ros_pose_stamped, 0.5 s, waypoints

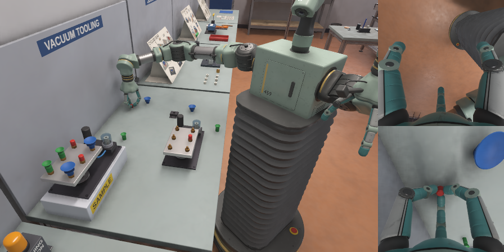R 416 -674 17, 0 0 -100, -6 100 0, 13, tips 0 -17 144, 12 7 143, -12 7 143. L 268 324 346, 0 0 -100, 0 -100 0, 142, tips 0 82 147, 71 -41 147, -71 -41 147. Base. Camera 904 443 700, -51 -64 -57, -78 62 1
right_pose: {position: {x: 0.4161, y: -0.6736, z: 0.0171}, orientation: {x: 0.031, y: -1.000, z: -0.001, w: 0.000}}
right_gripper: {position: 0.0133}
right_thumb: {thumb_x: 0.0000, thumb_y: -0.0166, thumb_z: 0.1439}
right_index: {index_x: 0.0118, index_y: 0.0069, index_z: 0.1426}
right_middle: {middle_x: -0.0117, middle_y: 0.0070, middle_z: 0.1427}
left_pose: {position: {x: 0.2676, y: 0.3245, z: 0.3460}, orientation: {x: 1.000, y: 0.000, z: -0.001, w: 0.000}}
left_gripper: {position: 0.1421}
left_thumb: {thumb_x: 0.0000, thumb_y: 0.0820, thumb_z: 0.1466}
left_index: {index_x: 0.0711, index_y: -0.0411, index_z: 0.1465}
left_middle: {middle_x: -0.0711, middle_y: -0.0410, middle_z: 0.1465}
base: {forward: 0.0000, left: 0.0000, turn_left: 0.000}

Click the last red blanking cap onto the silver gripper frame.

right_pose: {position: {x: 0.4161, y: -0.6740, z: 0.0168}, orientation: {x: 0.031, y: -1.000, z: -0.001, w: 0.000}}
right_gripper: {position: 0.0202}
right_thumb: {thumb_x: 0.0000, thumb_y: -0.0175, thumb_z: 0.1453}
right_index: {index_x: 0.0142, index_y: 0.0081, index_z: 0.1445}
right_middle: {middle_x: -0.0144, middle_y: 0.0081, middle_z: 0.1444}
left_pose: {position: {x: 0.2678, y: 0.3244, z: 0.3460}, orientation: {x: 1.000, y: 0.000, z: -0.001, w: 0.001}}
